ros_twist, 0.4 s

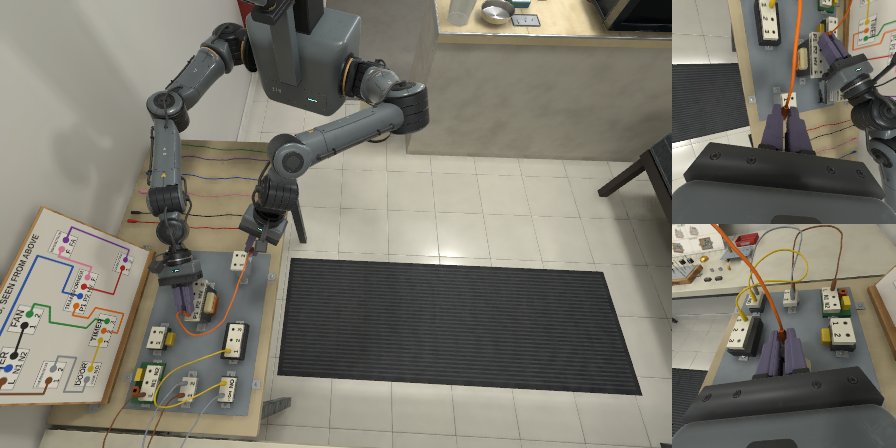R 837 21 117, 75 44 -49, 50 -86 0, 10. L 648 149 231, 38 -31 -87, 4 -94 35, 10. Base. Camera 851 460 986, -40 -17 -90, -37 93 -1

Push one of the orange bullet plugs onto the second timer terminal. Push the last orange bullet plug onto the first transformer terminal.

right_twist: {linear: {x: 0.009, y: 0.004, z: 0.023}, angular: {x: 0.00, y: 0.00, z: 0.00}}
right_gripper: {position: 0.000}
left_twist: {linear: {x: 0.000, y: 0.000, z: 0.000}, angular: {x: 0.00, y: 0.00, z: 0.00}}
left_gripper: {position: 0.000}
cmd_vel: {linear: {x: 0.000, y: 0.000}, angular: {z: 0.000}}
